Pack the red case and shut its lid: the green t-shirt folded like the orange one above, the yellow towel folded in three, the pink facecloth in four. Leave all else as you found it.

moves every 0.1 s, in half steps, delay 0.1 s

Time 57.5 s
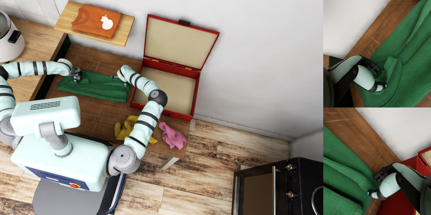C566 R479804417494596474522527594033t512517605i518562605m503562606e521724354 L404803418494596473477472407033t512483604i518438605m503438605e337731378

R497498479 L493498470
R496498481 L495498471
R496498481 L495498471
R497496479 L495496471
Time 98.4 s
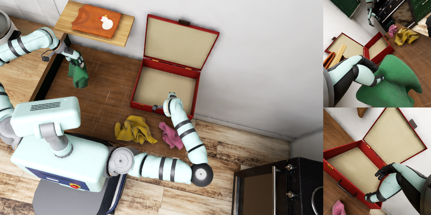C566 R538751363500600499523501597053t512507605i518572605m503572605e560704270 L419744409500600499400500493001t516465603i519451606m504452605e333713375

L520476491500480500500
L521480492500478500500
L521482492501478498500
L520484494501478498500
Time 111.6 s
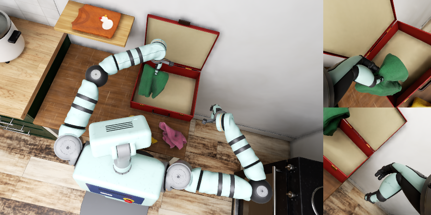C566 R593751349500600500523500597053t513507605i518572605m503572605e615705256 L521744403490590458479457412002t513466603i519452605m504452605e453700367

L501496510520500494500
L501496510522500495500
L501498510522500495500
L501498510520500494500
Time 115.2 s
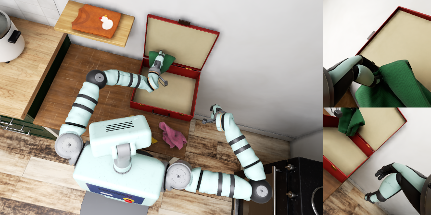C566 R593751349500600500523500597053t513507605i518572605m503572605e615705256 L528751436519554582488584447001t513464603i519451606m504451606e450717372

hold
hold
hold
L498494499
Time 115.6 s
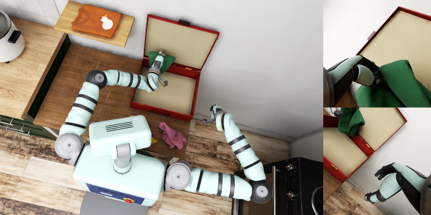C566 R593751349500600500523500597053t513507605i518572605m503572605e615705256 L529751436519554582488584448001t513464603i519451606m504451606e450717372

hold
hold
hold
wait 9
L493478489490500501500e492474497
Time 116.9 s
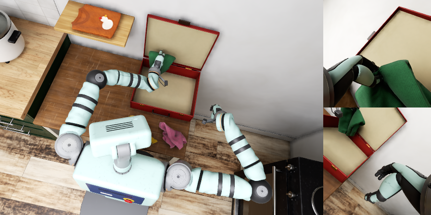C566 R593751349500600500523500597053t513507605i518572605m503572605e615705256 L529751436519554582488584447001t513464603i519451606m504451606e450717372

L489462476481500504500e483452496
L486456470478500505500e482450495
L485458471478500505500e478452493
L484458473478500505500
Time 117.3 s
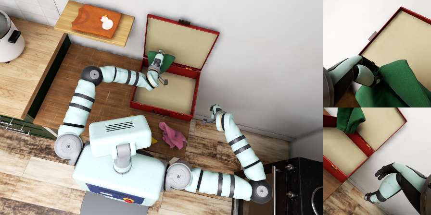C566 R593751349500600500523500597053t513507605i518572605m503572605e615705256 L527744431518565574485576437001t513465603i519451606m504451606e447709371

L485462471477500507500
L482466472477500507500
L480468471476500504500
L482474469478500505500
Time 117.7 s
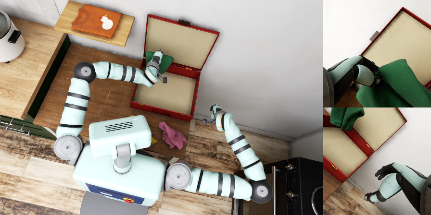C566 R593751349500600500523500597053t513507605i518572605m503572605e615705256 L523737424515579560482561423001t513465603i519451606m504451606e440697369

L480478468477500507500
L474484469478500505500
L472486470481500504500e476474489
L463488472480500506500
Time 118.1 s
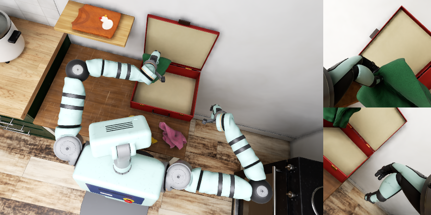C566 R593751349500600500523500597053t513507605i518572605m503572605e615705256 L518734417512588546479548415001t513465603i519451606m504452606e435691366

L456488472480500506500
L450488471481500504500
L444488472481498504500
L442490472480498506500
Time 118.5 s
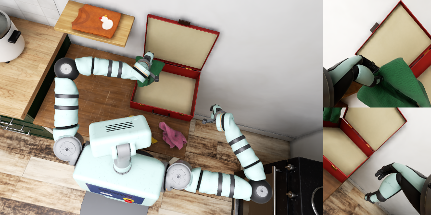C566 R593751349500600500523500597053t513507605i518572605m503572605e615705256 L508733411508594533478534408001t513465603i519452606m504452606e425687364

L439490473480500506500
L437490472481500504500
L434492473479500503500
L434494473478500505500
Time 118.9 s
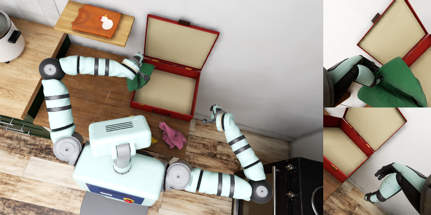C566 R593751349500600500523500597053t513507605i518572605m503572605e615705256 L494731404505598518477519405001t513466603i519452606m504452605e413685361

L436494474480500506500
L439494473480500506500
L442496472480500506500
L446498470480498506500t504473486
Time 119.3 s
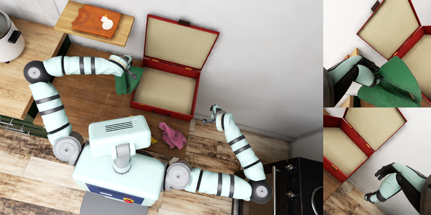C566 R593751349500600500523500597053t513507605i518572605m503572605e615705256 L481731398501600503476503403001t513466603i519452605m504452605e401685356

L447500468480498506500
L445502467480500506500
L443506466481500504500
L443510464481500504500i497520490
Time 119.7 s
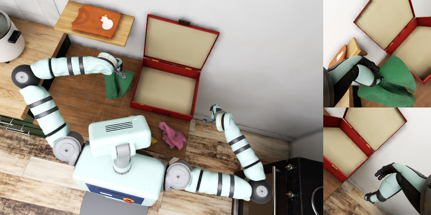C566 R593751349500600500523500597053t513507605i518572605m503572605e615705256 L469732391498599488477488403001t513466604i519452605m504452605e392686351

L444514462480500506500
L444518465480500506500
L448520467480500506500
L451522469480500506500
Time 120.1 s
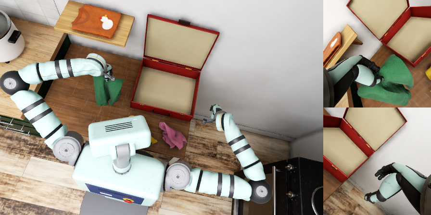C566 R593751349500600500523500597053t513507605i518572605m503572605e615705256 L457737382494596474477473406001t513467604i520453605m504453605e384689346

L456526472480500506500m500511495
L463526476480500506500
L470528481481500504500
L476536485485500505500t503471485
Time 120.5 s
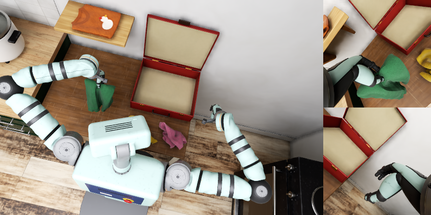C566 R593751349500600500523500597053t513507605i518572605m503572605e615705256 L449742377491592461478460411001t513467604i520453605m502454605e380691343

L481544485491500504500
L485552490492500502500e495512504
L488556492494500501500i496520490
L493534496497500501500m502510495
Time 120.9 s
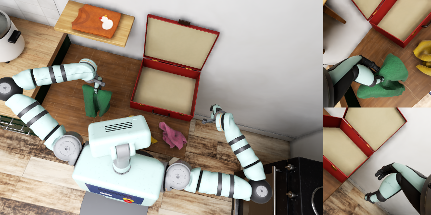C566 R593751349500600500523500597053t513507605i518572605m503572605e615705256 L446753375489588454479453414001t513467604i520453605m502454605e378694343

L497510498
hold
L499496497
hold
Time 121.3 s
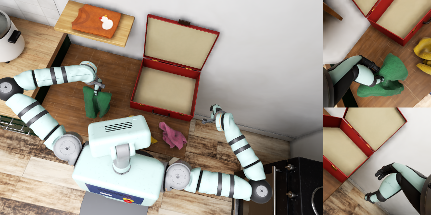C566 R593751349500600500523500597053t513507605i518572605m503572605e615704256 L445756375489588453479452415001t513467604i519453605m503454605e377695344

hold
hold
L501496498
hold
hold
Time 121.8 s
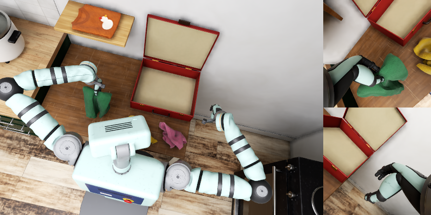C566 R593751349500600500523500597053t513507605i518572605m503572605e615704256 L445756375489588453479452415001t513467604i519453605m503454605e378695344

hold
hold
L502510508
L505522522
L506526528
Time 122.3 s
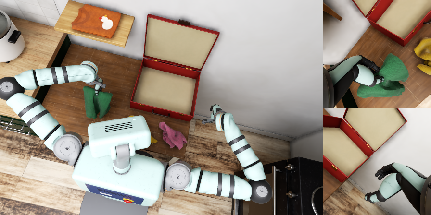C566 R593751349500600500523500597053t513507605i518572605m503572605e615704256 L446758376489588453479452415001t513467604i519453605m503454605e378696345

L509524527
L507524526500498500500
L504524527
L506524525
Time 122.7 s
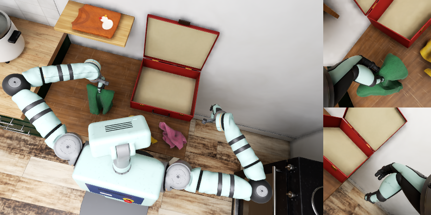C566 R593751349500600500523500597053t513507605i518572605m503572605e615704256 L448765384489587453480452415001t513467604i519453605m503454605e382698351

L506522528
L506522528
L506524528
L506522528
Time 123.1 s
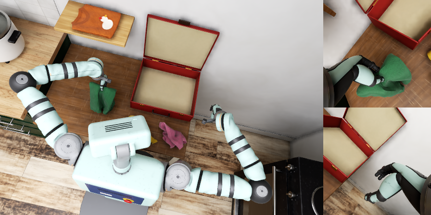C566 R593751349500600500523500597053t513507605i518572605m503572605e615704256 L449771390489588453480452415001t513467604i519453605m503454605e386701355

L506522528
L505522529
L505520529
L508520529
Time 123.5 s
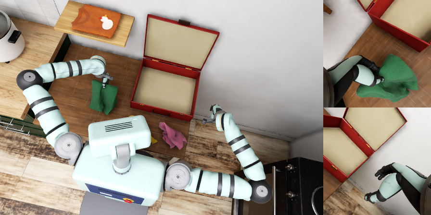C566 R593751349500600500523500597053t513507605i518572605m503572605e615704256 L451775396489587453480452415001t513467604i519453605m503454605e389704358

L507518526
L502510515
hold
hold
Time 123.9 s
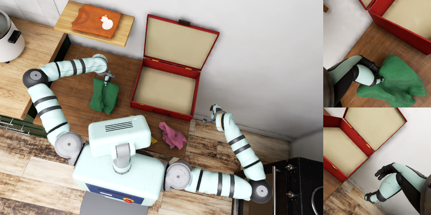C566 R593751349500600500523500597053t513507605i518572605m503572605e615705256 L452779401489587453480452415001t513467604i519453605m503454605e392707361

L499496497
hold
hold
hold
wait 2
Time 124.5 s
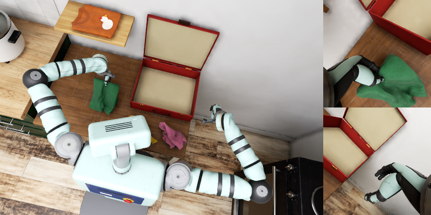C566 R593751349500600500523500597053t513507605i518572605m503572605e615704256 L452779401489588453480452415001t513467604i519453605m503454605e392707361

L501508510
L505520522503500499500
L506524528
L507524526503500499500
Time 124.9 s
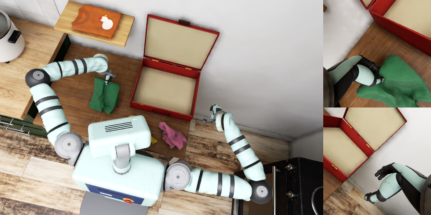C566 R593751349500600500523500597053t513507605i518572605m503572605e615704256 L453783405489588454480453414001t513467604i519453605m503454605e395709364

L507522526504500500500e522512514
L506522525
L506522525504500498500
L504522527506500499500
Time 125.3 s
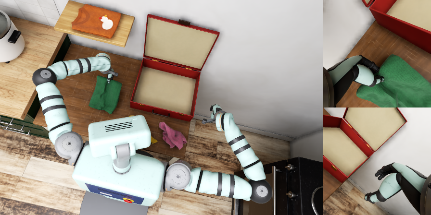C566 R593751349500600500523500597053t513507605i518572605m503572605e615704256 L455789412490589456480455413001t513467604i519453605m503454605e399713367

L504522527506500499500
L506522528506500499500
L506522528507500500500
L506522525508500498500
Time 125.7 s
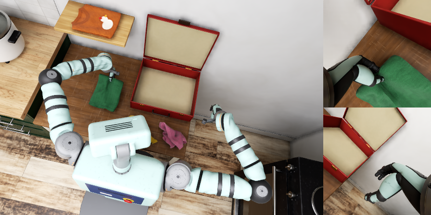C566 R593751349500600500523500597053t513507605i518572605m503572605e615704256 L456794417490591459479458412001t513467604i519453605m503454605e402716369

L506522525508500498500
L504522527508500498500
L504522527508500498500
L505520522508500498500
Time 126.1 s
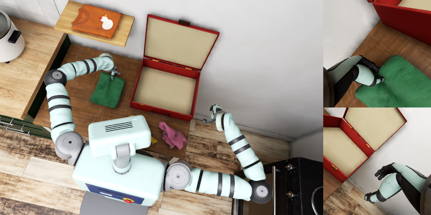C566 R593751349500600500523500597053t513507605i518572605m503572605e615704256 L457799424491593464479463410001t513467604i519453605m503454605e406721370

L501510513
L501502503
hold
hold
hold
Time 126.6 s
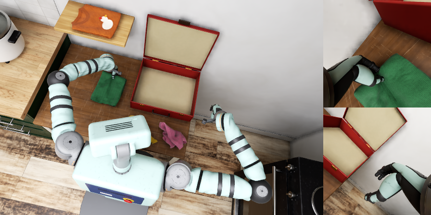C566 R593751349500600500523500597053t513507605i518572605m503572605e615704256 L458802427491594467479465409001t513467604i520453605m503454605e408724371

hold
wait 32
L499496502504500498500t503473486i497519491m501509495
L500496504509500496500t501484493i497511495m501505497
L501496506509500496500t500501499i498499499m501497499
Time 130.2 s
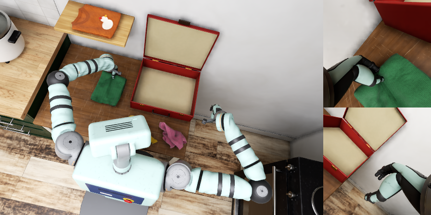C566 R593751349500600500523500597053t513507605i518572605m503572605e615704256 L458802427493595470478469408001t513467604i518452605m503453605e407724371

L501496506509500496500t500503500i500499500m500498500
L501494506511500498500t500510500i501493500m500492500
L500494504511502498500t500506500i501496500m500496500
L499494502509500496500t500511500i500491500m500491500
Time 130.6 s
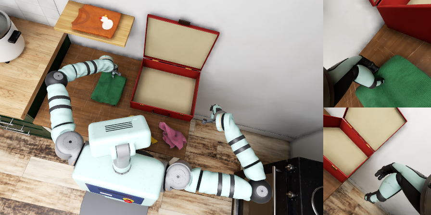C566 R593751349500600500523500597053t513507605i518572605m503572605e615704256 L459802429494597477477476406014t512474604i518447605m503447605e405723370

L498494499509500496500t500503500i500497500m500498500
L498492499508504498500t500506500i500494500m500494500
L499490497507506497500t500502500i500498500m500498500
L500490496507506497500t500504500i500496500m500495500
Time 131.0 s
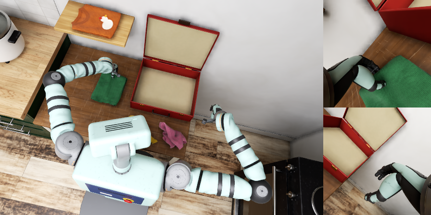C566 R593751349500600500523500597053t513507605i518572605m503572605e615704256 L459800430496598483474482405026t512480604i518442605m503442605e403723370

L500488496507508497500t500502500m500498500
L503484495507508497500t500503500i500497500m500497500e495488497
L503482495506508499500m500498500e498488499
L503480495506508499500t501503500i500497500m500497500
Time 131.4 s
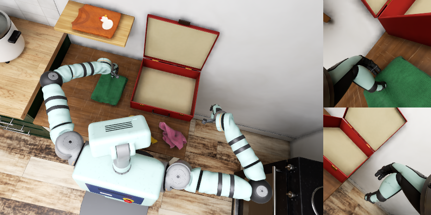C566 R593751349500600500523500597053t513507605i518572605m503572605e615705256 L460798429497599488469487406031t512482604i518439605m503439605e401721369

L505480496507508497500
L506478494507508497500t500503500i500498500m500498500
L504476493506506499500t500503500i500498500m500498500
L507476493506506499500i500498500m500498500
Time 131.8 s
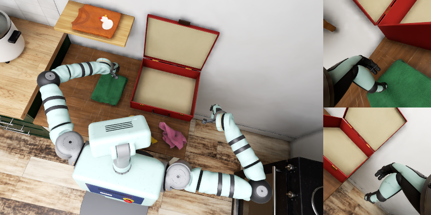C566 R593751349500600500523500597053t513507605i518572605m503572605e615705256 L461794428498600493463492407037t513485604i518436605m503436605e399719368

L507478493507506497500
L503484495504504498500
hold
hold
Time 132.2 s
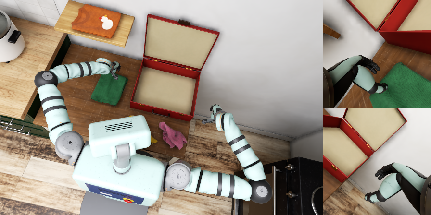C566 R593751349500600500523500597053t513507605i518572605m503572605e615705256 L462791428499600496460496408039t513487604i518435605m503435605e398718367

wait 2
B500501500
B500510500
B500524500
B500536500
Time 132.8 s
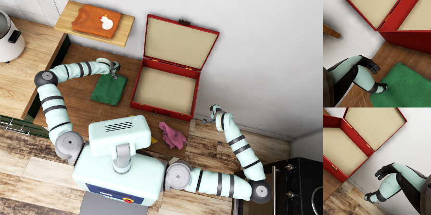C566 R593751349500600500523500597053t513507605i518572605m503572605e613705257 L462790428498600496460495408039t513487604i518435605m503435605e396718367

B500541500
B500536500
B500521500
hold
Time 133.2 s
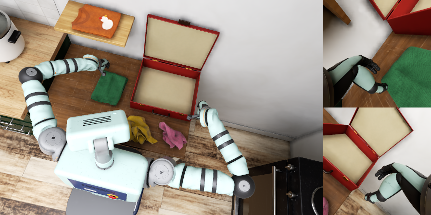C566 R572750354501600499523500597053t513507605i518572605m503572605e596705261 L441792433500600495460496408039t513487604i518435605m503435605e379718371

hold
hold
hold
hold
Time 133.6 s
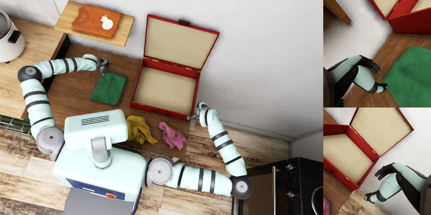C566 R577751353499600500523500597053t513507605i518572605m503572605e596705260 L445790432498600496460495408039t513487604i518435605m503435605e379718371

hold
hold
hold
hold
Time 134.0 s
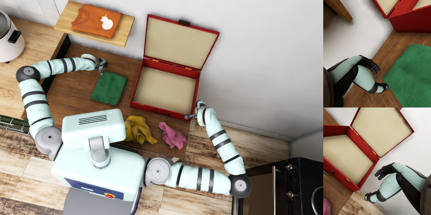C566 R574750353500600500523500597053t513507605i518572605m503572605e596705261 L443791433499600496460496408039t513487604i518435605m503435605e379718371

hold
R496496500
R488494500501502506500
R477494502502504515500
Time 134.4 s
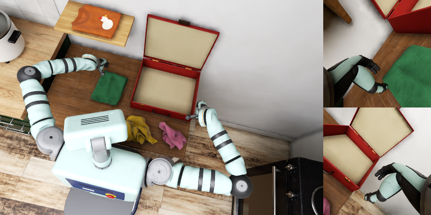C566 R575751353500600500523500597053t513507605i518572605m503572605e596705261 L444791432499600496460495408039t513487604i518435605m503435605e379718371

R465492506503506525500
R454488509504510535500
R440482512504514545500
R429474514504518557500
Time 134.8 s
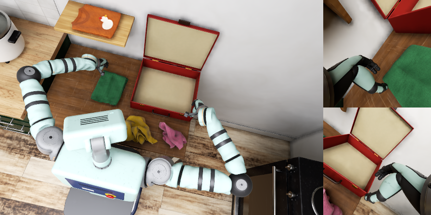C566 R567749355482598502528503596053t513507605i518572605m503572605e596704262 L444791432499600496460495408039t513487604i518435605m503435605e379718371

R418464517501522569500
R413452518497526579500
R413440521494530588500
R418426524487536598500
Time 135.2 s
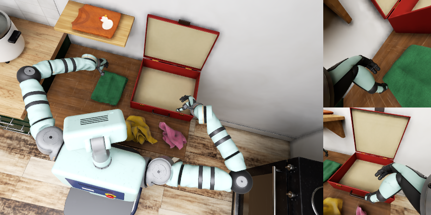C566 R548742359438578509538520590053t513507605i518572605m503572605e596703265 L443791432499600496460495408039t513487604i518435605m503435605e379718371

R426412527479540608500
R439402532472542615500
R458398537465544622500
R478400543457546627500
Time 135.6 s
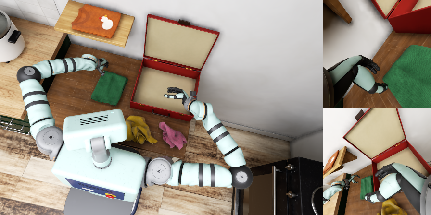C566 R530718367405504531525568569053t513507605i518572605m503572605e597701270 L443791432499600496460495408039t513487604i518435605m503435605e379718371

R500410548450546631500
R518424550443544634500
R533446552438544636500
R544472550433544635500
